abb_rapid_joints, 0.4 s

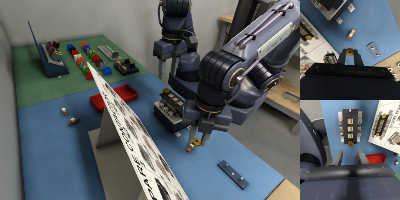R joints -38 27 -1 91 -16 76 138, 406 -13 175, 0 -1 -100, 100 -9 0, 46. L joints -17 31 -16 88 -13 65 44, 505 208 94, -1 0 -100, -58 82 0, 23. Torso joints 462. Camera 834 342 479, -55 -56 -61, -74 67 5
T_ROB_R: MoveAbsJ [-37.7,27.0,-1.0,90.6,-16.4,75.6,138.0], vmax, fine, tool0;
T_ROB_R: g_MoveTo 45.8;
T_ROB_L: MoveAbsJ [-17.0,30.9,-15.8,87.5,-13.0,64.5,44.3], vmax, fine, tool0;
T_ROB_L: g_MoveTo 23.5;
Set_torso [462.4];

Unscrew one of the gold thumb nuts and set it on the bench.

T_ROB_R: MoveAbsJ [-38.5,29.2,-2.9,93.0,-15.9,70.4,146.3], vmax, fine, tool0;
T_ROB_R: g_MoveTo 37.9;
T_ROB_L: MoveAbsJ [-8.4,34.6,-11.0,84.2,-15.8,62.1,16.7], vmax, fine, tool0;
T_ROB_L: g_MoveTo 19.9;
